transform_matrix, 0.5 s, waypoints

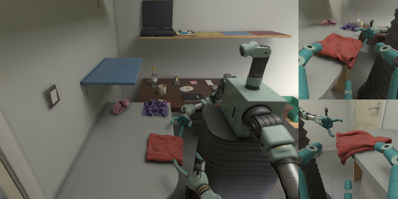R 337 -137 803, 31 95 -2, 81 -28 -52, 118, tips 0 -67 146, 58 34 147, -58 33 147. L 345 209 854, 30 -95 -13, -76 -32 56, 118, tips 0 68 146, 58 -33 146, -58 -33 147. Base. Camera 484 809 1543, 6 -88 -48, -100 -6 -2
right matrix: 0.499 0.808 0.313 0.337 -0.150 -0.276 0.949 -0.137 0.854 -0.521 -0.016 0.803; gripper: 0.118; thumb: 0.000 -0.067 0.146; index: 0.058 0.034 0.147; middle: -0.058 0.033 0.147
left matrix: 0.574 -0.762 0.298 0.345 0.067 -0.319 -0.945 0.209 0.816 0.563 -0.133 0.854; gripper: 0.118; thumb: 0.000 0.068 0.146; index: 0.058 -0.033 0.146; middle: -0.058 -0.033 0.147
base: 0.000 0.000 0.000

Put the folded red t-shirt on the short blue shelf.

right matrix: 0.479 0.820 0.313 0.337 -0.159 -0.270 0.950 -0.133 0.863 -0.504 0.001 0.795; gripper: 0.119; thumb: 0.000 -0.068 0.146; index: 0.058 0.034 0.146; middle: -0.059 0.033 0.146
left matrix: 0.544 -0.779 0.311 0.337 0.176 -0.257 -0.950 0.216 0.821 0.572 -0.002 0.800; middle: -0.058 -0.033 0.146
base: -0.001 0.000 0.000
